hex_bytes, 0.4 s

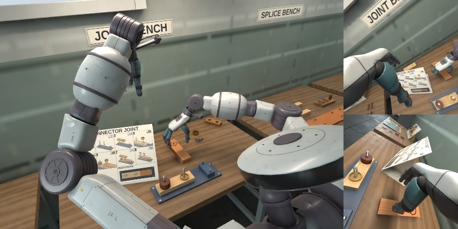R -11 705 977, 0 100 -2, -98 -1 -19, 82, tips 21 7 153, 33 109 155, 9 109 155. L -174 296 803, 0 100 0, 45 0 -89, 119, tips 21 14 152, 30 -130 154, 6 -130 154. Base. Camera 1702, -3 48 88, 100 7 0

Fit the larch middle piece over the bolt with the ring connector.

52F767A7C7FC7FE52A4F7800800800800800800800800800800800800800800800000800800800800800800800800800800800800
